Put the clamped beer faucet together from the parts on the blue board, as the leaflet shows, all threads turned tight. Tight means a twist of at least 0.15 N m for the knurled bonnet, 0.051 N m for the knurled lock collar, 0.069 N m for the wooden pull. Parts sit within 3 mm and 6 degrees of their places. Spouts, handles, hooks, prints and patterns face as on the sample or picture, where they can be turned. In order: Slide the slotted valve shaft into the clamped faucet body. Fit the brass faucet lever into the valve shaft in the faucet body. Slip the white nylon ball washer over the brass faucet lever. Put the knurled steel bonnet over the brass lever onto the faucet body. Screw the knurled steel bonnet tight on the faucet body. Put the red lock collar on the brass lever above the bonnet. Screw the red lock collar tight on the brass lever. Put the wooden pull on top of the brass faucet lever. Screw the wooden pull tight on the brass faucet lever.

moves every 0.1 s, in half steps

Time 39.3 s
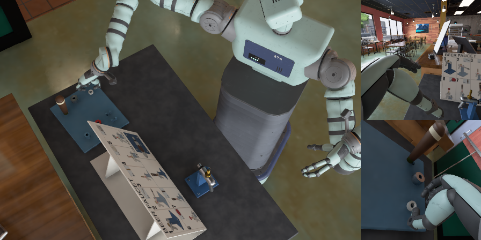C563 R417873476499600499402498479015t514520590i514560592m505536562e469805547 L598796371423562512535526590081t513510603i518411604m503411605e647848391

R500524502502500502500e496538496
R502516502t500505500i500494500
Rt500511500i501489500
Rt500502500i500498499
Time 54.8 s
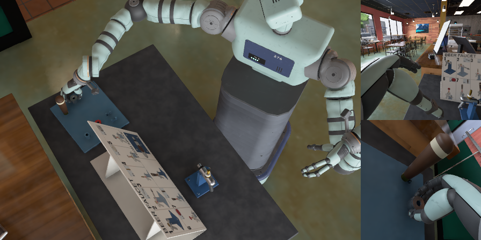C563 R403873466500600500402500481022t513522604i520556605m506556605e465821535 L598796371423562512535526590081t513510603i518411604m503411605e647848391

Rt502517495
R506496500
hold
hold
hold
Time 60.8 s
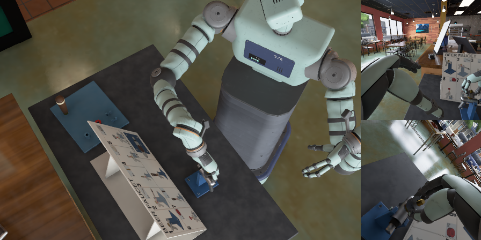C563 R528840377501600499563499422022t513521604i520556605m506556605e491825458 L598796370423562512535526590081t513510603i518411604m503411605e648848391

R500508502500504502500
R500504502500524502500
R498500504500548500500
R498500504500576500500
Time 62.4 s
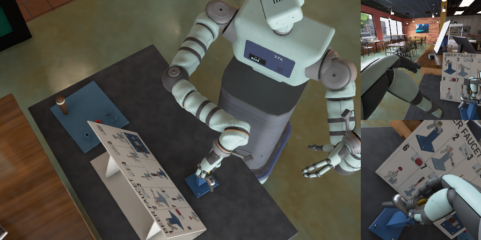C563 R528842377499600500416499446022t512521604i520556605m505556605e502808449 L598796370423562512535526590081t513510603i518411604m503411605e648848391

hold
hold
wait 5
Rt502516496
Rt501508498i499496499m500496499
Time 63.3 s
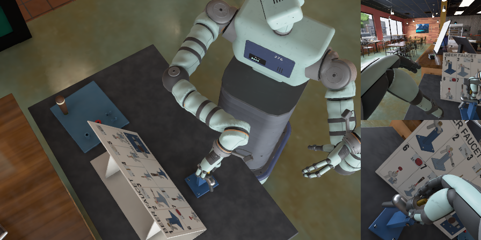C563 R528842377499600500416499446022t512521604i520556605m505556605e502808449 L598796370423562512535526590081t513510603i518411604m503411605e648848391

R498498504t499500500i500501500m500501500
Rt500499500
R500498504500498500500t500499500i500502500m500502500
R500498502500478500500t500498500i500502500m500502500
R498498502500454500500t500497500i500503500m500504500
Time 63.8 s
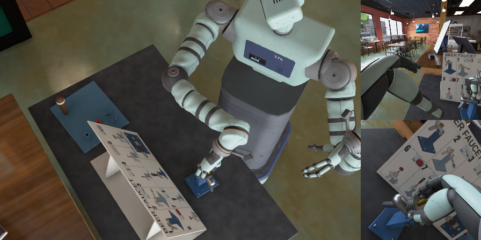C563 R528842377499600500420500440026t513519604i520558605m505558605e501809450 L598796370423562512535526590081t513510603i518411604m503411605e648848391

R498498504500426498500t500496500i500505500m500505500
R498498504500402498500i500504500
R498498504500390500500t500499500
R500496504500390500500
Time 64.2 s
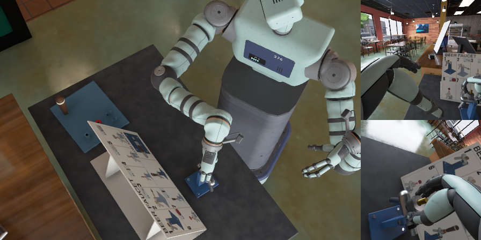C563 R528842378499600501475501403034t512515604i520563605m505562605e491820457 L598796371423562512535526590081t513510603i518411604m503411605e648848391

R500496504500390498500
R500496502500390498500
R500496502500390498500
R500498502500388500500e538502471
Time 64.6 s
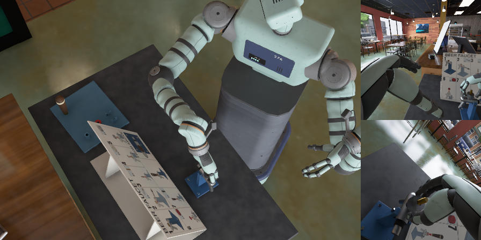C563 R528842378499600501555501416034t512516604i520563605m505563605e490824459 L598796370423562512535526590081t513510603i518411604m503411605e648848391

R500496502500388500500
R502498502500394500500t500503500i500497500m500498500
R502496504498414498500t500505500i500495500m500495500
R500496504498442500500t500505500
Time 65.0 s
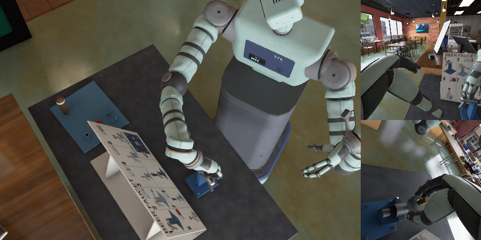C563 R528842377500600500598500478030t513518604i520560605m505561605e502818450 L598796370423562512535526590081t513510603i518411604m503411605e648848391

R500496504500490502500t500504500i500495500m500495500
R498496504500536502500t500504500i500496500m500496500
R496498506500574500500i500499500m500499500
R496498506500600500500t501510498i499496499m500497499
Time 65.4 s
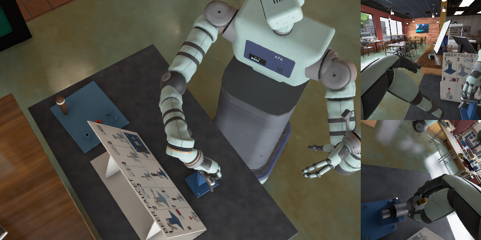C563 R528842377499600500591501460024t512520605i521558606m505557605e498821453 L598796370423562512535526590081t513510603i518411604m503411605e648848391

R498498504498610500500t502516495i498492497m500493497
R500498504498612500500i498491497e461514533
R500496504498610498500t502516495i499489497m499490496
R500496502498610498500m499490497
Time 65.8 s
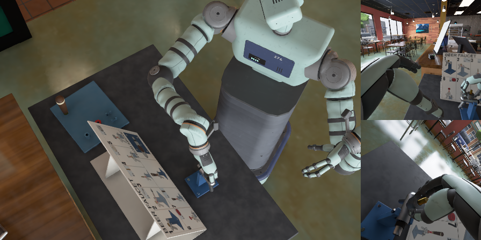C563 R528842378499600501532501405022t512522604i520557605m505557605e488823460 L598796370423562512535526590081t513510603i518411604m503411605e648848391

R500496502498610500500
R500496502498610500500
R500496502498612500500
R500496502498608500500t502513497i498493499m500494498
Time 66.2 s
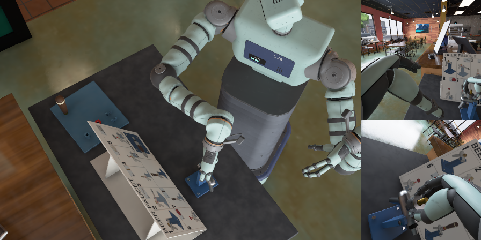C563 R528842378499600500451500413021t512522604i521556605m505556605e493814455 L598796371423562512535526590081t513510603i518411604m503411605e648848391

R500496502498586500500t501505499i499498499m500498499
R498496502500558500500t500500499i500501500m500501500
R498496504500510500500t500499500i501502500m500502500
R500496504500464498500t500499500i501503500m500503500e479530514
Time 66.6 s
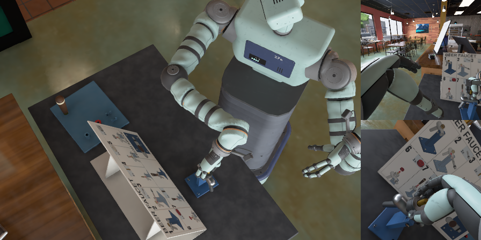C563 R528842377499600500420499440025t512519604i521557605m505557605e500808450 L599796370423562512535526590081t513510603i518411604m503411605e648848391

R498498504502426498500t500499500i500503500m500503500
R498498504502402500500t500497500i500504500m500504500
R500498504500392500500
R500496502500390498500m500503500
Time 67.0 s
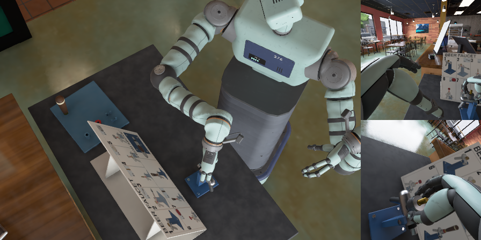C563 R528842378499600501475501403031t512517604i521561605m505561605e491818457 L598796371423562512535526590081t513510603i518411604m503411605e648848391

R498496502500390498500i499501500
R498498502500388498500t501499500i499501500
R500498502500388498500
R500496502500390498500
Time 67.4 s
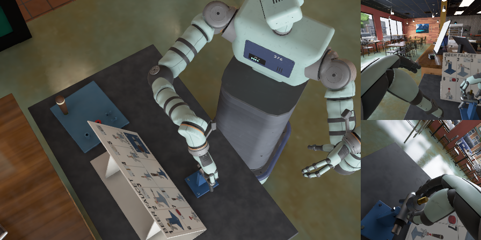C563 R528842378499600501555501417034t513516604i520563605m505563605e490823459 L598796370423562512535526590081t513510603i518411604m503411605e648848391

R500496502500390498500m501500500
R502496502498394500500t500503500i500498500m501498500
R502496504498414500500t500505500i500495500m500495500
R502496504500438500500
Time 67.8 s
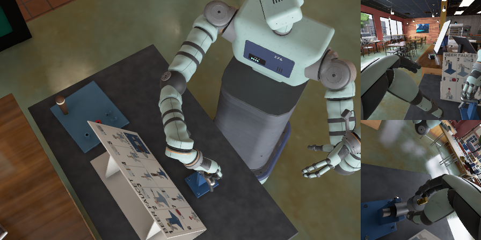C563 R528842377500600500598500478030t513518604i520561605m506561605e502817450 L598796370423562512535526590081t513510603i518411604m503411605e648848391

R500498506500468500500t500504500i500495500m500495500
Rt500503500i500495500m500496500
Rt500505499i500498499m500498499
Rt501511497i499496498m500496498
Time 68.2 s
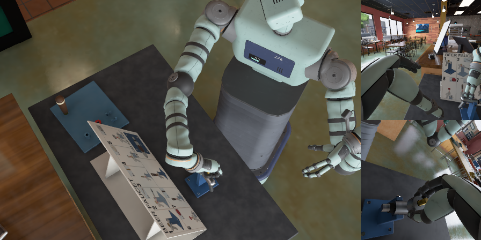C563 R529842377500600500600500492024t513520604i520557605m505557605e506814447 L598796370423562512535526590081t513510603i518411604m503411605e648848391

R498496504500504502500t502517495i499493498m500493497
R498496504500522500500t502515496
R498496504500546500500t501515496i499491498m500492497
R498496504498576500500
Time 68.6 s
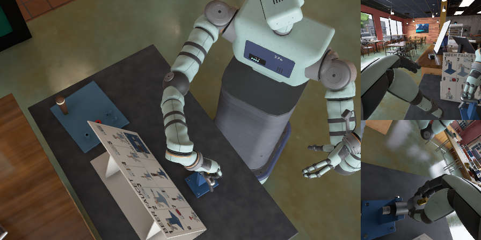C563 R528842377499600501597501475022t513522604i520557605m505557605e501817450 L598796370423562512535526590081t513510603i518411604m503411605e648848391

R498496504498600500500e438544549
R498498504498608500500
R498498504498610498500
R500496504498610498500
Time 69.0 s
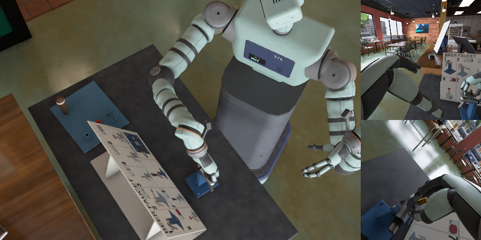C563 R528842378499600500551501414022t513522604i520557605m506557605e489823460 L598796371423562512535526590081t513510603i518411604m503411605e648848391

R500496502500610498500e496478498
R500496502500610500500
R500496502498610500500
R500498502498612500500
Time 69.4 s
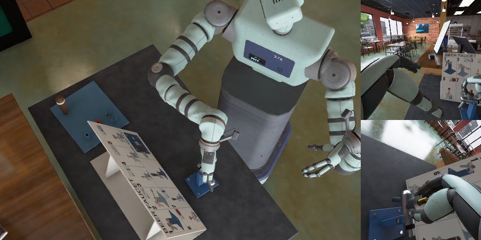C563 R528842378500600501470501405022t513522604i520557605m506557605e490816457 L598796370423562512535526590081t513510603i518411604m503411605e648848391

R498496502498608500500t501512497i499494498m499494498
R498496502498586500500t500504499i500498499m500498499
R498496502498558500500t500499500i500501500m500501500
R498496504500512500500i500502500m500502500
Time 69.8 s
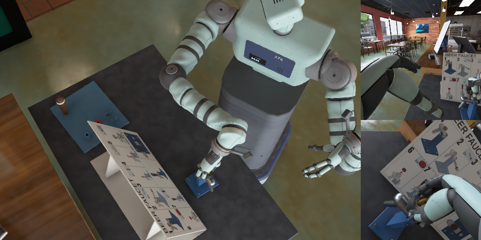C563 R528842377500600500419500441024t512520604i521557605m505557605e500806450 L599796370423562512535526590081t513510603i518411604m503411605e648848391

R498496504500464500500t501499500i500503500m500502500
R498498504500426500500t500499500i500503500m500503500
R498498504500402500500t500497500i500504500m500504500
R498496504500390500500t499497500m500503500
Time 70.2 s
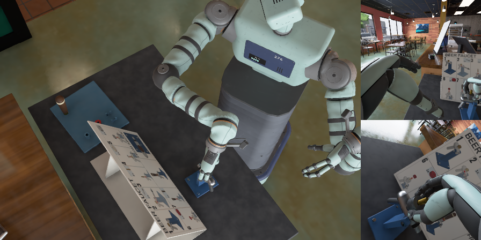C563 R528842378499600501455500411029t513519604i521560605m505560605e492814455 L598796370423562512535526590081t513510603i518411604m503411605e648848391

R498496502500388498500
R500496502500388498500m500501500
R500496502500390498500t500499500e502536506
R500496502500390498500
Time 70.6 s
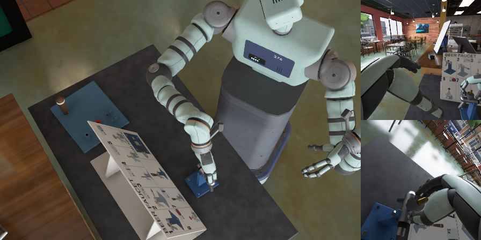C563 R528842378499600501537501407033t513516604i521562605m505562605e488822460 L598796371423562512535526590081t513510603i518411604m503411605e648848391

R500498502500390498500
R500496502498390500500
R500496502498392500500t500503500i499499500m500498500
R502496502498414500500t500505500i499496500m500496500
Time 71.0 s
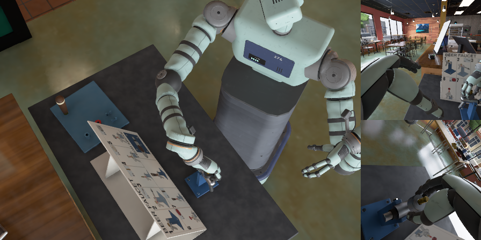C563 R528842377500600500593501464033t513516604i520562605m505562605e498819452 L598796370423562512535526590081t513510603i518411604m503411605e648848391

R502496504500444500500
R500496506500490500500t500504500m500496500
R498496506500536500500t500504500i500497500m500496500
R496498504500574502500t500499500i500497500
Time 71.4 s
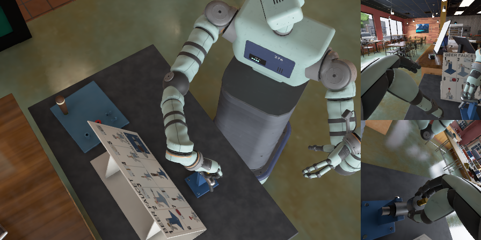C563 R528842377500600500597500475025t512520604i520559605m505558605e500818450 L599796370423562512535526590081t513510603i518411604m503411605e648848391

R498498504500600502500t501501500i500501500m500501500
R498498504498610500500t501507499i500498500m500497499e446526547
R498498504498610498500t502514497i499495499m500494498
R500498504498610498500t502517495i499492498m500492497
